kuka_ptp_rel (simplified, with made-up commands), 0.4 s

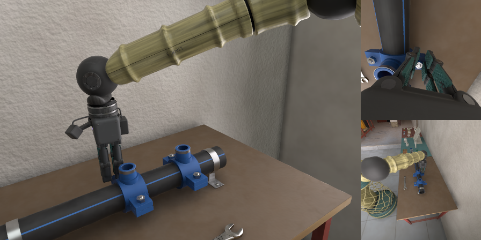R joints 107 15 61 80 112 69 -24, 840 40 97, 0 1 -100, 99 -15 0, 16. Torso joints 600. Camera 250 182 453, 80 -46 -37, -51 -86 -4

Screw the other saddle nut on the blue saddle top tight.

PTP_REL {A1 2.37, A2 -1.82, A3 -4.97, A4 -2.05, A5 5.14, A6 -2.33, A7 42.88}
GRIP(9.1)
